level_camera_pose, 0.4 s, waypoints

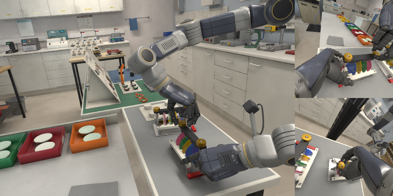R 90 311 588, 1 100 -1, 99 -1 -16, 25, tips 15 26 124, 23 66 125, 6 67 125, -10 41 66, -21 39 60. L 121 377 479, -21 64 74, 96 1 27, 61, tips 16 4 125, 17 -99 126, 6 -45 63, -11 -43 56, -22 -42 51. Base. Camera 1274, -3 35 94, 100 8 0
R523578397501600499599499484025t500500500i500500500m500500500r500500500l500500500 L530594370479564574596501527061t500500500i500500500m500500500r500500500l500500500 B500500500

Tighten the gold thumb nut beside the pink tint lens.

R522578397500600500599500485026r500500499 L530595370480564574597500526046t498466500i501536501m500501500r501501500
